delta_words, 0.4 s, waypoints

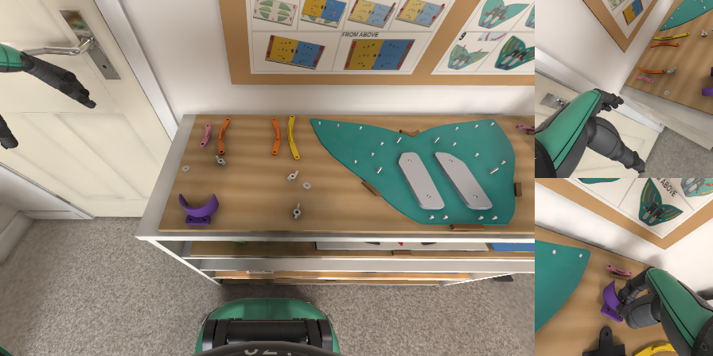R 724 317 333, 1 100 -1, 45 0 89, 0, tips 15 40 123, 23 53 125, 6 53 125, -10 42 56, -22 42 51. L -348 202 259, 0 100 0, -53 0 -85, 96, tips 15 12 123, 21 -106 124, 4 -106 125, -13 -107 122, -28 -104 102. Base. Head 0 43. Camera 392, 0 82 58, 100 0 0

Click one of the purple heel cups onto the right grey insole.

R left 135 up 11 near 82 tipaway 3 ccw 13 tipright 1 open 1t507541473i496479489m498479486r499500500l501499501 L near 1 B500500500 E500499
